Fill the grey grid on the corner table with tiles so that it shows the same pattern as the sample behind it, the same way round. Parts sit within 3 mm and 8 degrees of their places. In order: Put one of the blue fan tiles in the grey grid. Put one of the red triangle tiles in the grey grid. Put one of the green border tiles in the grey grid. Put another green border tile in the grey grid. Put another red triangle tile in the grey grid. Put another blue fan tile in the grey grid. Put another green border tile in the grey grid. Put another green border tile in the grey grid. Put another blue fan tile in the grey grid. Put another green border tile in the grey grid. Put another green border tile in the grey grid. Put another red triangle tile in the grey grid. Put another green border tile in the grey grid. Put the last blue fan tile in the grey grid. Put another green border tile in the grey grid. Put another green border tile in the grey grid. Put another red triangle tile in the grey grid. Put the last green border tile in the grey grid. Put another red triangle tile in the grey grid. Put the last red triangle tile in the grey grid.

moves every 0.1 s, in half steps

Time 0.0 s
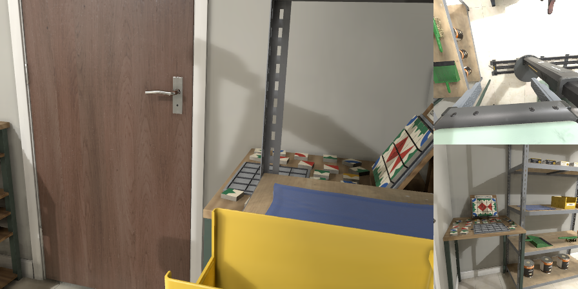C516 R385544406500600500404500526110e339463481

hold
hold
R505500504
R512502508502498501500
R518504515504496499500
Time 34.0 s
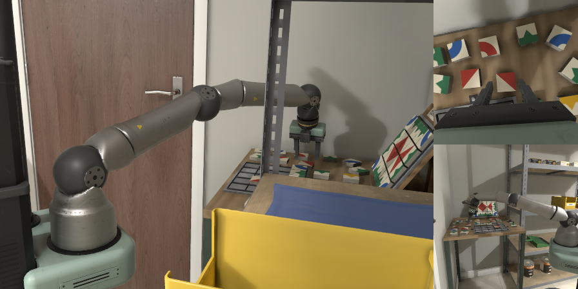C516 R580608591513594532593500462056e492554531

hold
R500516500
R500532500
R499532502
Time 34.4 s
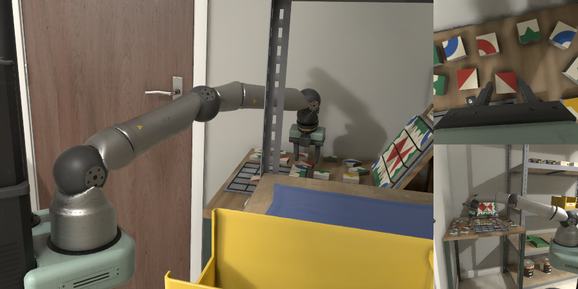C516 R580611591513594532593500462056e491554532

R500520500
R500512500
R500506500500500500481
hold
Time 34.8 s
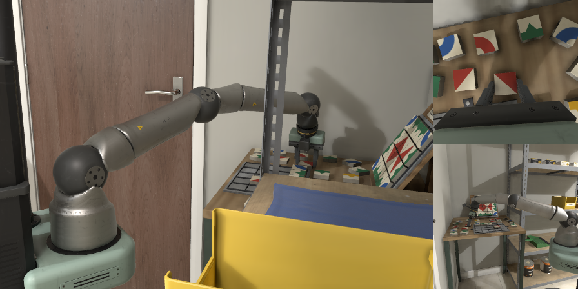C516 R580615591513594532593500462048e491555533

R500500500
hold
R500496500
R500474500
R497452497e494488500
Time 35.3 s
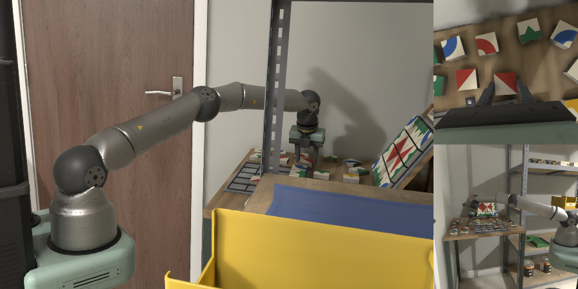C516 R580611591513594532593500462047e491554532

R480456483e467458510
R458474467500498500500e439428518
R435480447498494499500
R420484431498494499500
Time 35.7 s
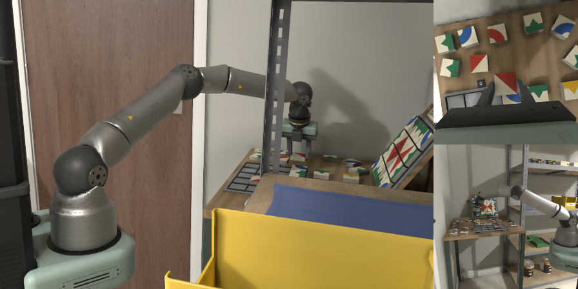C516 R569605582513594532594500465047e479540535

R409490424498494499500
R406498421497492501500
R404506420497492501500e427424474
R407512419499492502500e432432469
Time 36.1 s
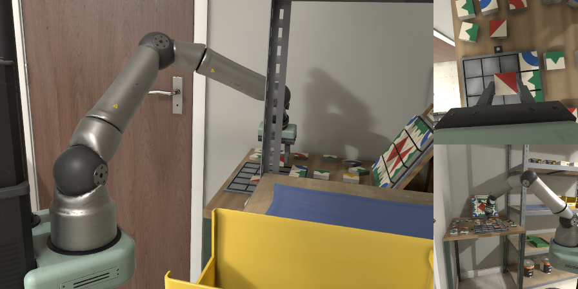C516 R548605564511594533595499470047e460520531

R423516434499494502500
R446514453497496501500
R471510474
hold
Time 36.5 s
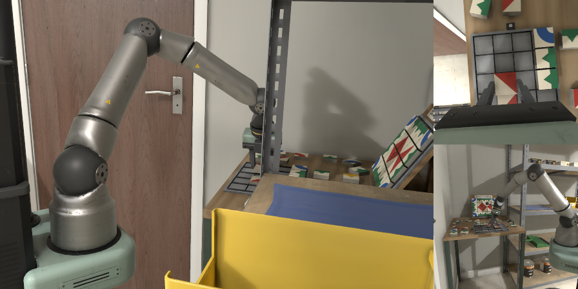C516 R538607556510594533596500472047e453511525

R498500499
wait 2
R502500501
hold
R502500501
hold
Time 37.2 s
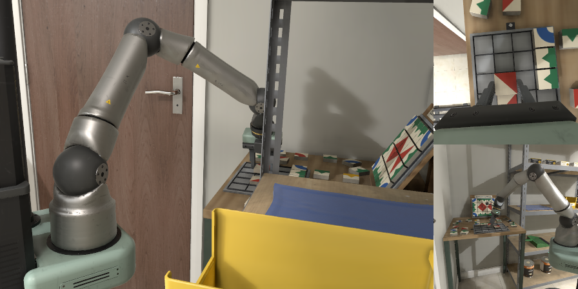C516 R538607556510594533596500472047e453511525

hold
R500514500
R501528498
R501528498
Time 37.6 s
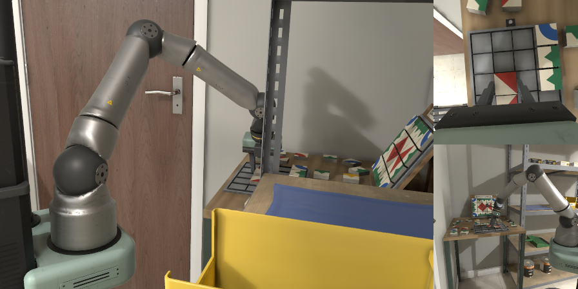C516 R538611556510594532596500472047e454512526

R500518500502498501500
R500510500
R500504500500500500514
R500504500498500499509
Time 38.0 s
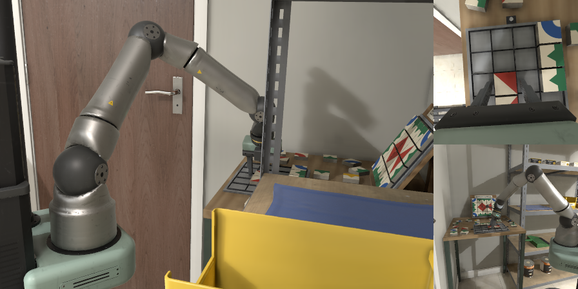C516 R538613556509594533596500473061e455513526

R500498500
R500478500
R503460505
R510468527503500499500
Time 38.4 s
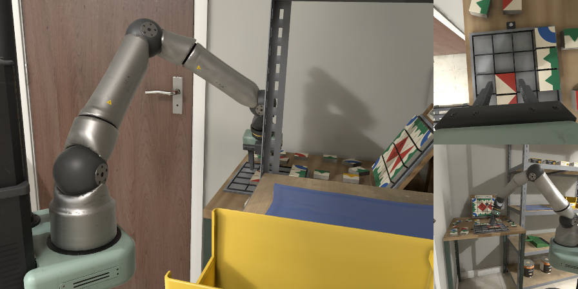C516 R539608557509594533596500473056e454512525

R518484554504498499500
R530490588506496500500e519538532
R539488612509494499500e527550540
R540492623509494499500
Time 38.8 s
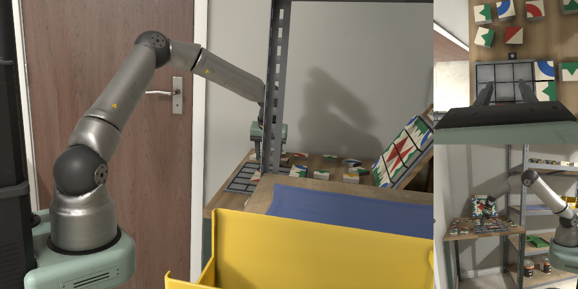C516 R545606574509592537597500476056e457519531

R541494623509494497500
R544498622509494497500
R541504623511494497500
R541508619511496497500
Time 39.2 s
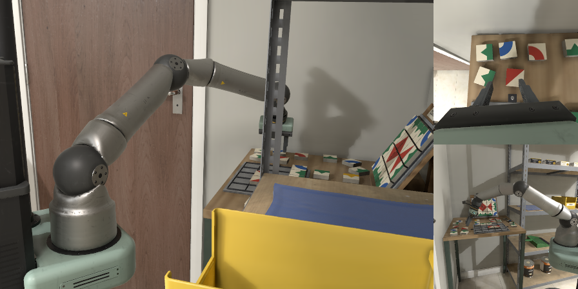C516 R555605605508589544598501481056e468534538

R540510614509496497500
R532510593509496497500
R524510567
R515504539505498497500
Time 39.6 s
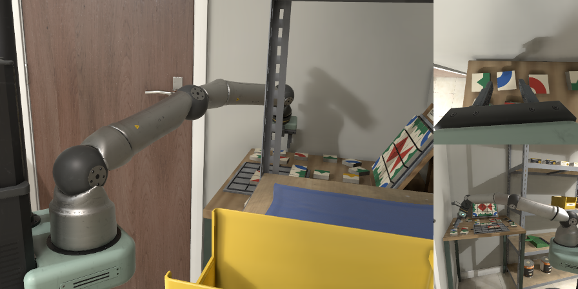C516 R561608623508587548599500483056e483555540

R506502515
hold
R499500502502500501500
hold
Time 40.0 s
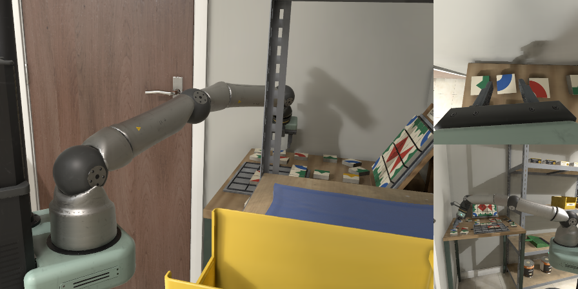C516 R561608624508587549599500484056e485557539

hold
R500512500
R502528501
R501532503
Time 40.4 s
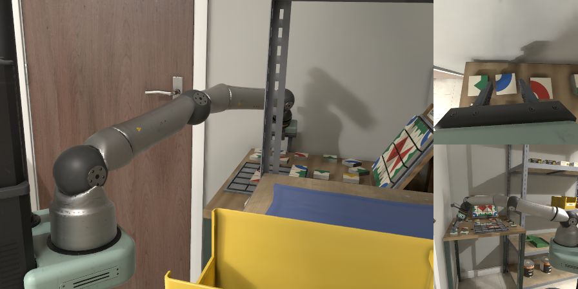C516 R561612624508587549599500484056e484558540

R500524500
R498514499
R500506500500500500481
hold
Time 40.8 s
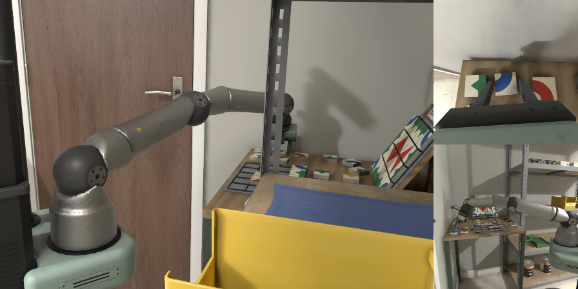C516 R561614624508587549599500484056e484559540

hold
R500500500
hold
hold
hold
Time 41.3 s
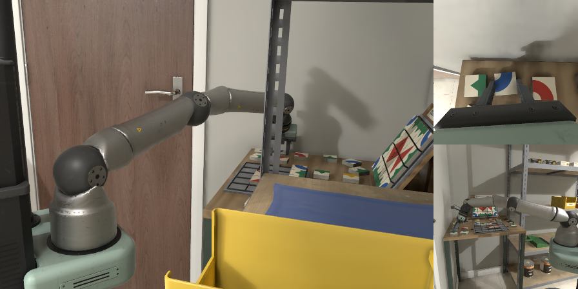C516 R561614624508587549599500484047e484559540

R500480500
R500454500
R492452487e476466503
R479472468500502500500e447434514
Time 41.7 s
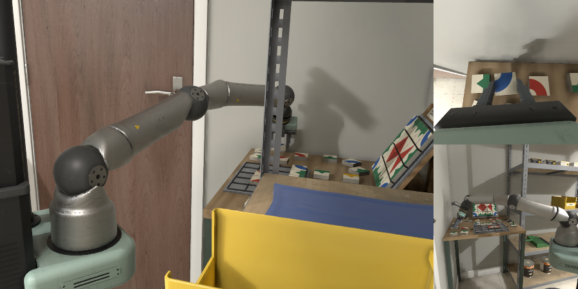C516 R561608622508587549599500484047e483555540

R462480449500504500500
R451484433498506499500
R442490422498506499500
R435496409497508501500
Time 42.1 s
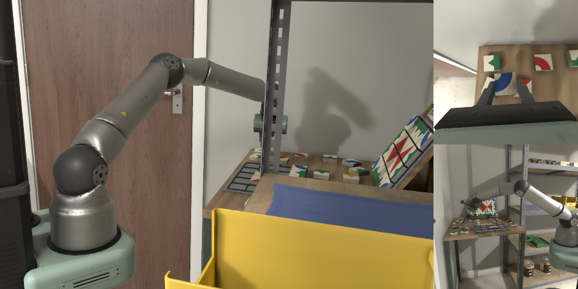C516 R549604606511586550598500479047e465534540

R431502403497508501500
R430510405497508501500e434426463
R443516418497506501500e449446468
R460514443500504500500
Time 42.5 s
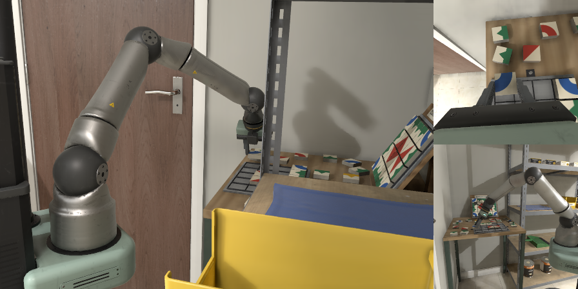C516 R535606587513586548596500474047e451517532

R477510467500504500500
R492506487
hold
hold
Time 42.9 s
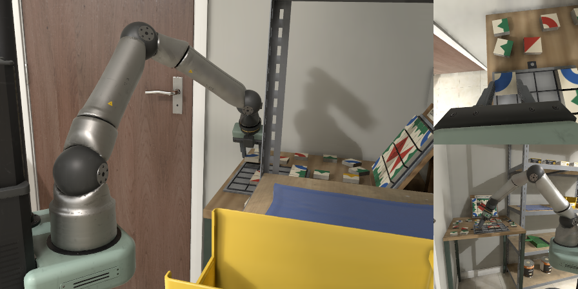C516 R533607584514587548596500472047e449514529

hold
R500514500
R499526502
R502526501
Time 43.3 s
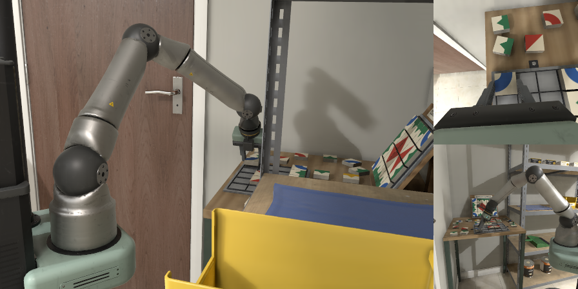C516 R533611584514587548596500472047e450515530

R500518500
R500510500
R500506500498498499515
R500502500500498500509
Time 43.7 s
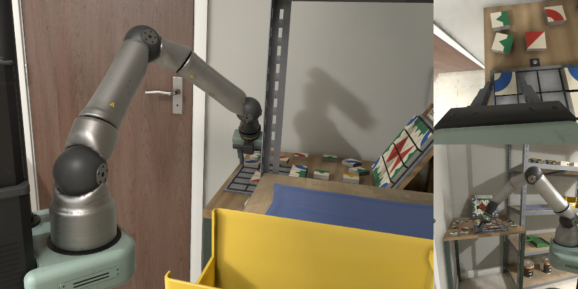C516 R533613584514587548596500473061e451516531

R499500502500500500500
hold
R500496500
R501478498
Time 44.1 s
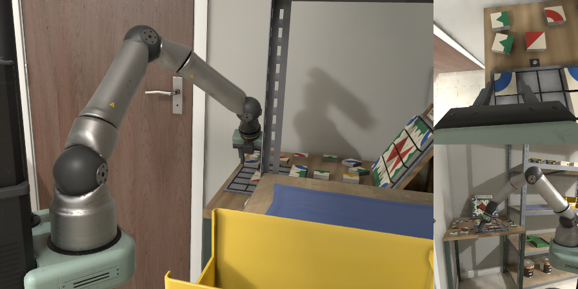C516 R533612584514587548596500473056e451516531

R501462504
R507466530499498502500
R517480558497496501500
R527488591494496500500e515558549
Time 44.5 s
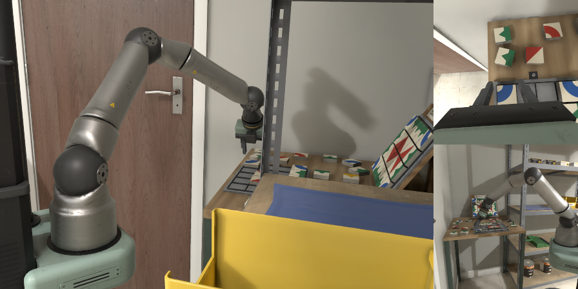C516 R536606593512588547597500474056e451517532

R531490616493494502500e531582561
R533502625493494502500
R533510616496494501500
R527514597496494501500
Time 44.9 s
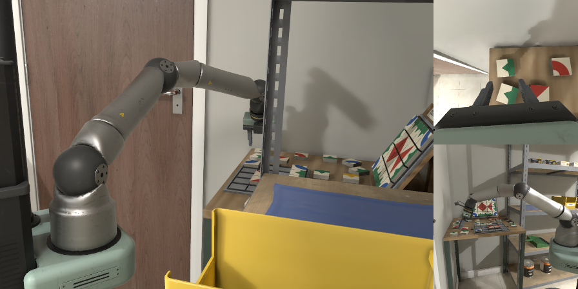C516 R542606619509590542598500479056e461537544

R520516572
R510508539500498500500
R504502514
hold
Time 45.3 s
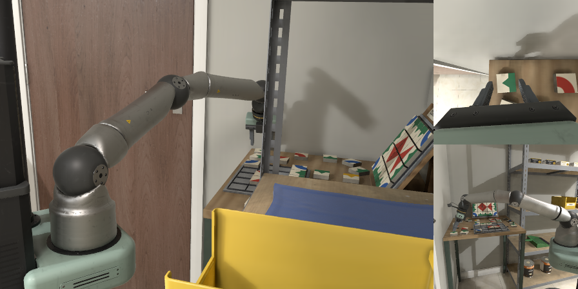C516 R544608627508591541598500481056e469549546

hold
hold
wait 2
R498500499
hold
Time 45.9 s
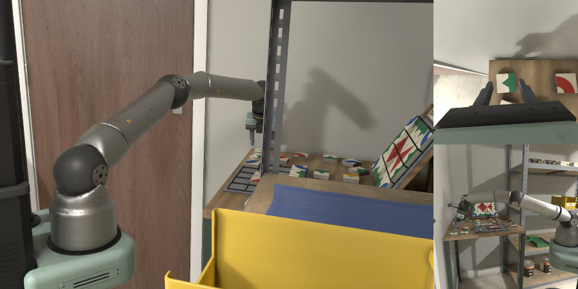C516 R544608627508591541598500480056e469549546

hold
hold
R500516500
R500530500
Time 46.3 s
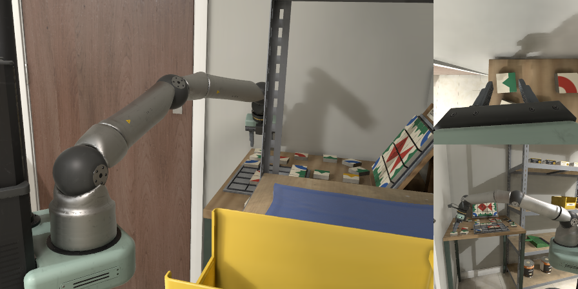C516 R544609626508591541598500480056e468549546

R500530500
R501520498
R500514500
R500508500500500500481
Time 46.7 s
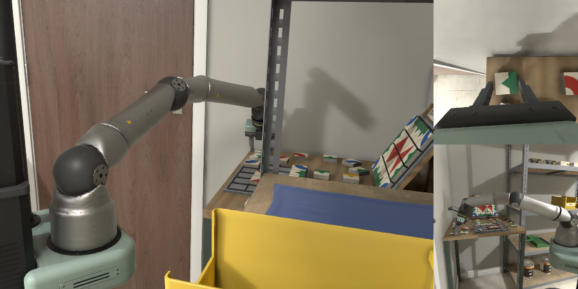C516 R544614626508591541598500480056e468550547

hold
hold
hold
R502494501
R502474501
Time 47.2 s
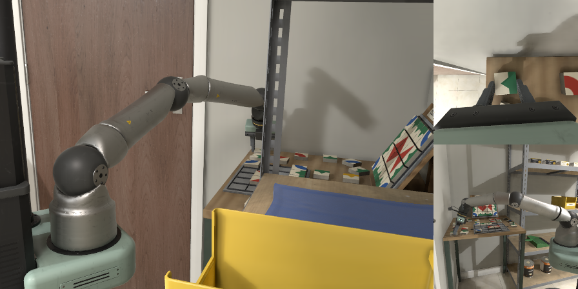C516 R544614626508591541598500480047e468550547

R499452496500498500500
R499456477500480500500
R502472454500458500500
R503484427499432502500e537476466
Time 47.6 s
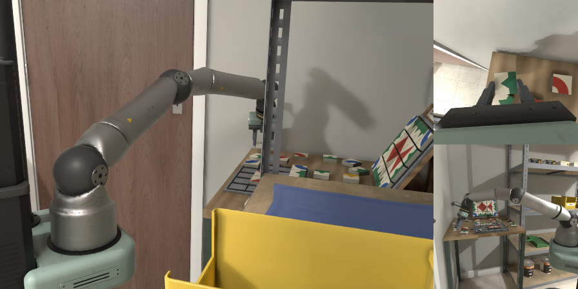C516 R544606621502591542600499496047e471545543

R502486406499410502500e552488458
R503492396499402502500e561502457
R503498396499402502500
R503506396499400502500
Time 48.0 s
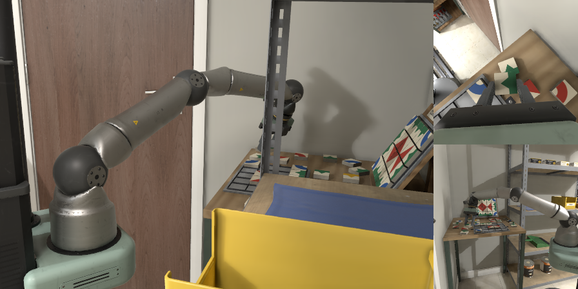C516 R545604597471591530572500570047e482544535

R504512398499404502500
R502516418499424502500
R499514445500448500500
R501510473498474499500
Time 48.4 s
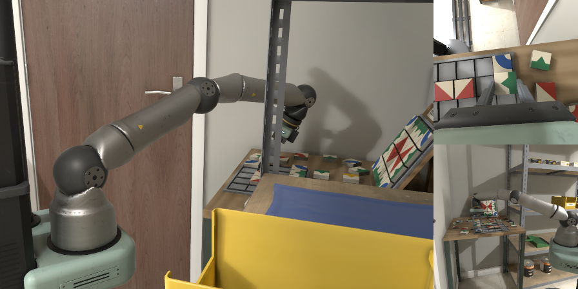C516 R546607582460591514531499595047e490548530

R501504492498492499500
hold
hold
R500514500
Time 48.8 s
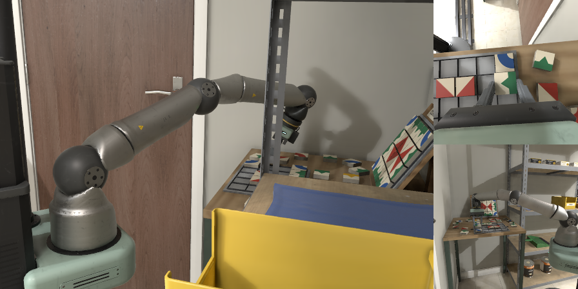C516 R546608581460591512528500596047e491549530

R500526500
R500526500
R500518500500498500500
R500510500
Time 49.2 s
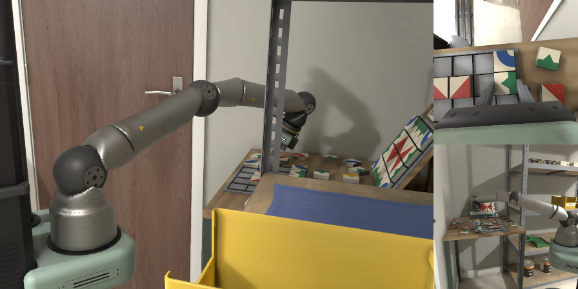C516 R546613581459591511527500596047e491550531

R501504498500500500515
R501502498500500500509
hold
hold
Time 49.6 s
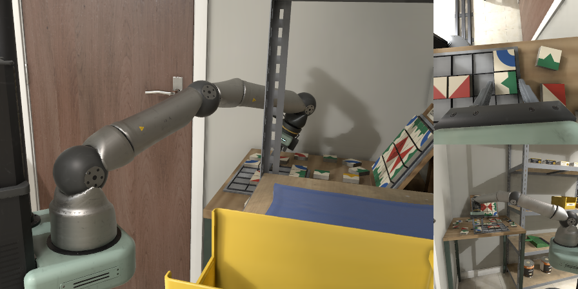C516 R546613581459591511527500596056e491551531

R500496500
R500478500
R499462504499502497500
R495466528493510489500
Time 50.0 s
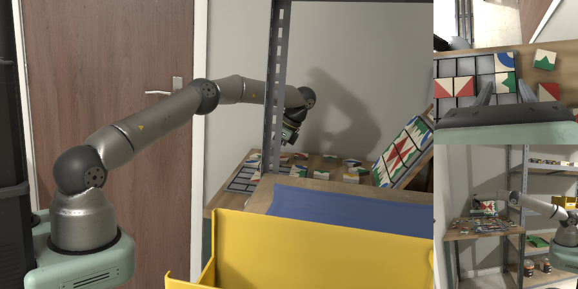C516 R546608582461592511529501596056e490549530

R489482559486518479500
R481500595480530464500
R477506615480536453500
R479510603484532459500
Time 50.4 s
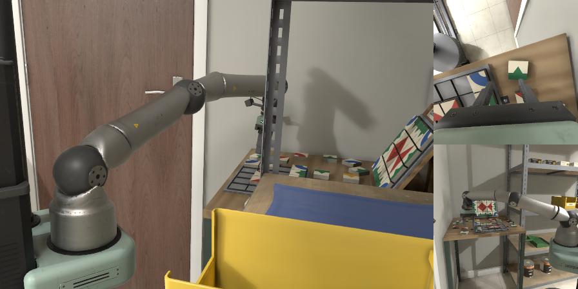C516 R541607603490599503550502587056e481551540

R487514571489524471500
R496510537495512484500
hold
hold
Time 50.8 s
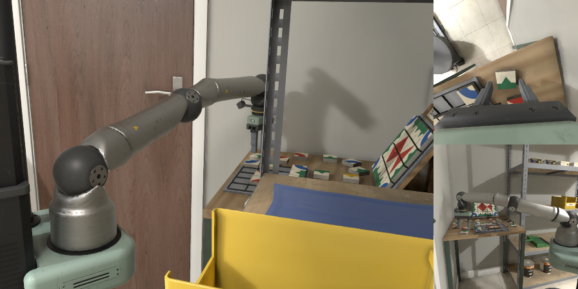C516 R540609609500600500557500582056e478558544

hold
R500516500
R500530500
R500528500
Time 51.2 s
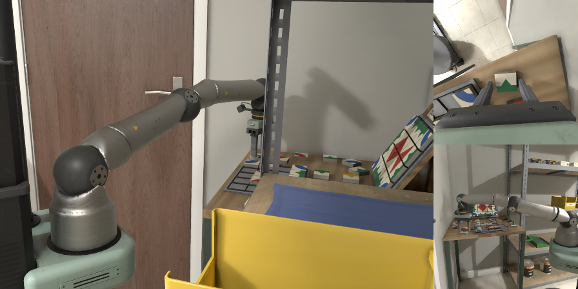C516 R540613609500600500557500582056e477558544

R500518500
R502512501
R502506501500500500481
R500502500
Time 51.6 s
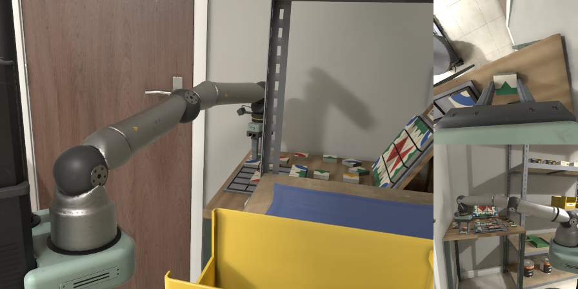C516 R540615609500600500557500582048e477559545

hold
hold
R500496500
R500474500
R499452496500502500500
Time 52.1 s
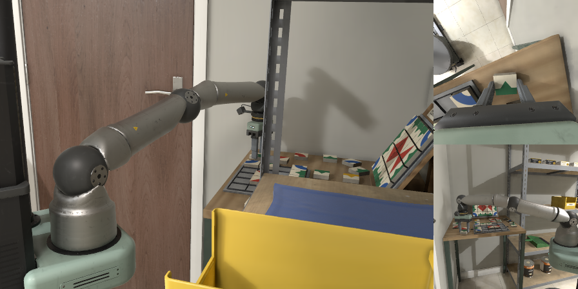C516 R540614610500600500557500582047e477558545

R497458476500510500500e474458502
R495476456500520500500e442434508
R491486432500532500500
R488488408500542500500
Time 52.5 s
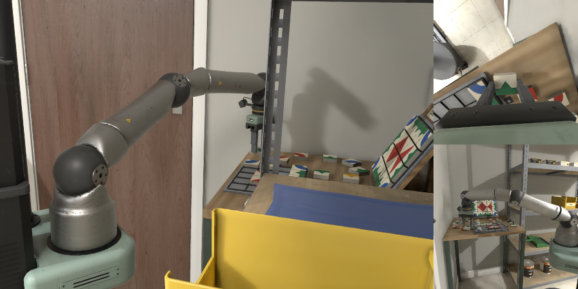C516 R539607600500600500568500573047e467545545

R485488392498548499500
R485490386498552499500
R486494382498554499500
R487498380497554501500e459450478
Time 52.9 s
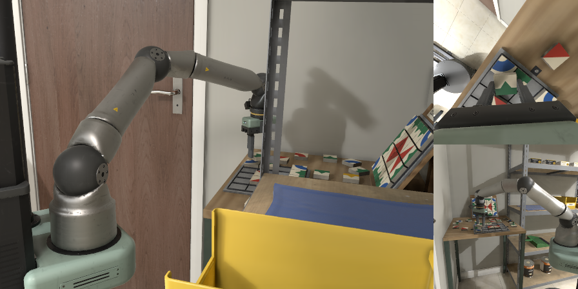C516 R537605579500600501589499546047e454528540

R486500382499554502500e465460480
R486504382500554500500
R485508379498554499500
R485510381497554501500
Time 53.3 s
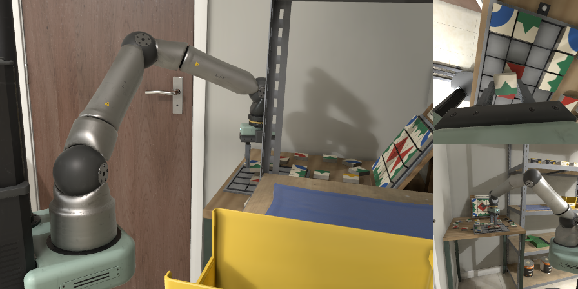C516 R533606549500600501600500501047e448519535

R488510395497548501500
R492510423498536499500
R496508454498522499500
hold
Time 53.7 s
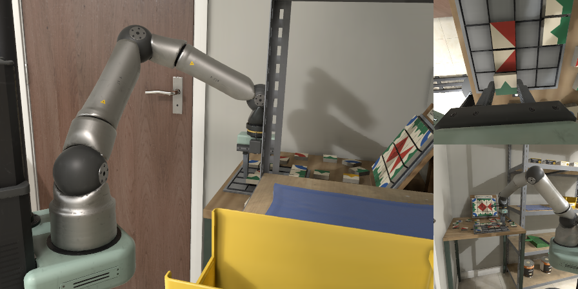C516 R531608531500600500596500473047e447516532

R501500496
R500500500500500500500
hold
R500508500
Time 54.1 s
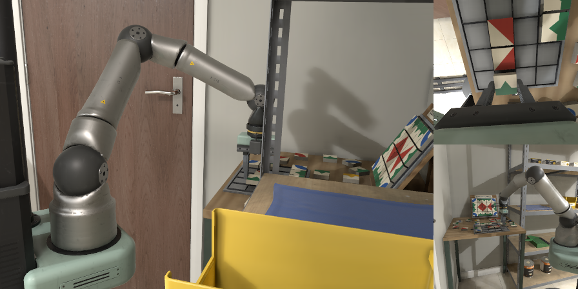C516 R531608531500600500596500472047e447516532

R500520500500498500500
R500526500
R500522500e504514512
R500514500
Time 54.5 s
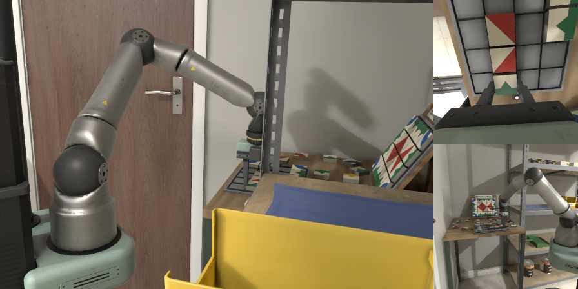C516 R531613531500600500596500473047e448518534

R500506500
R501502498500500500514
R500502500500500500509
hold
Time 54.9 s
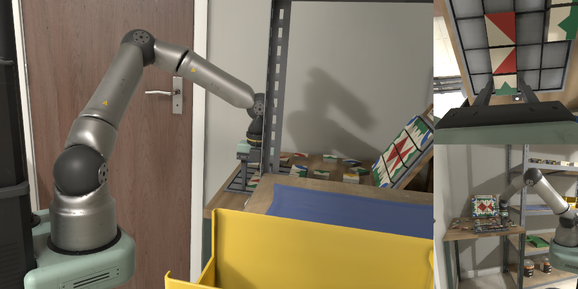C516 R531614531500600500596500473056e448519535

hold
R500488500
R500468500
R510464489
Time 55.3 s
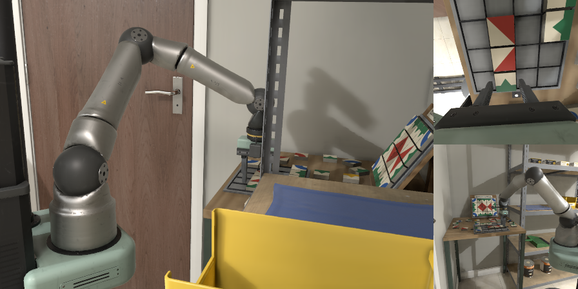C516 R531609531500600500596500473056e447517534

R526476471500498500500
R547488446500496500500
R566488423500494500500
R579490408500492500500
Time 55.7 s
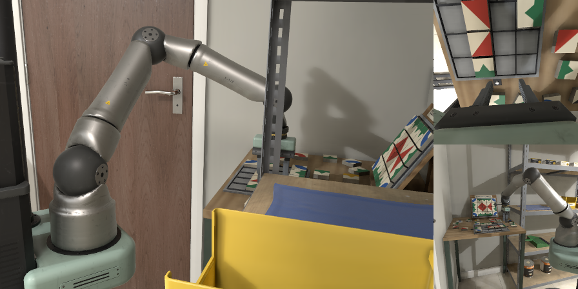C516 R543606517500600500597500477056e456516529

R582496405500492500500e586518469
R582504405500494500500e588526470
R581512407500494500500e588530464
R571514418500494500500e578528463
